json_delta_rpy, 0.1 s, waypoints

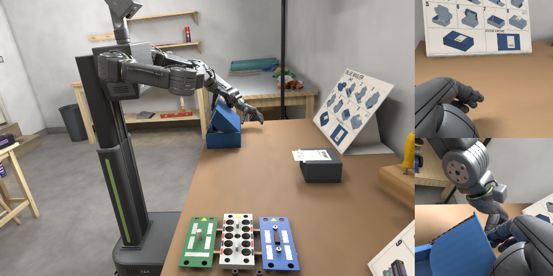R 464 51 1008, -5 0 -100, 84 55 -4, 81, tips 13 -11 103, 17 87 105, 4 86 105, -11 87 102, -23 85 87. L 613 83 909, 1 -71 -70, -100 -1 0, 81, tips 12 11 103, 18 -89 104, 3 -90 105, -11 -90 102, -23 -88 86. Base. Camera 552 -1204 1360, -13 92 -38, 99 10 -10

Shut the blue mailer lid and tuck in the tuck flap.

{"right": {"position": {"x": -10.9, "y": 3.6, "z": -26.5}, "rotation": {"roll": 0.1, "pitch": -5.8, "yaw": 0.0}, "grip": 0.87, "thumb": {"thumb_x": -0.8, "thumb_y": 8.0, "thumb_z": 2.0}, "index": {"index_x": 0.4, "index_y": -4.0, "index_z": 0.6}, "middle": {"middle_x": 0.0, "middle_y": -3.0, "middle_z": 0.0}, "ring": {"ring_x": 0.0, "ring_y": -6.0, "ring_z": 0.0}, "little": {"little_x": 0.0, "little_y": -2.0, "little_z": 1.0}}, "left": {"position": {"x": 0.8, "y": 0.5, "z": -0.7}, "grip": 0.99, "thumb": {"thumb_x": 0.1, "thumb_y": 0.1, "thumb_z": 0.2}, "index": {"index_x": 0.0, "index_y": -0.2, "index_z": 0.0}, "middle": {"middle_x": 0.1, "middle_y": -0.2, "middle_z": -0.1}, "ring": {"ring_x": 0.1, "ring_y": 0.0, "ring_z": 0.0}, "little": {"little_x": 0.1, "little_y": -0.3, "little_z": 0.1}}, "base": {"forward": -0.2, "left": 0.0, "turn_left": 0.0}}
